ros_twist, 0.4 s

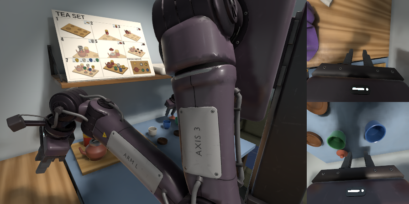R 474 -452 76, 38 -18 -91, 43 90 0, 36. L 414 346 190, 45 24 -86, 87 -34 36, 30. Base. Camera -45 486 502, 55 -78 -31, -81 -59 5

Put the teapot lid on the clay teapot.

right_twist: {linear: {x: 0.033, y: -0.185, z: -0.040}, angular: {x: 0.00, y: 0.00, z: -0.30}}
right_gripper: {position: 0.032}
left_twist: {linear: {x: 0.000, y: -0.001, z: 0.000}, angular: {x: 0.00, y: 0.00, z: 0.00}}
left_gripper: {position: 0.030}
cmd_vel: {linear: {x: 0.000, y: 0.000}, angular: {z: 0.000}}
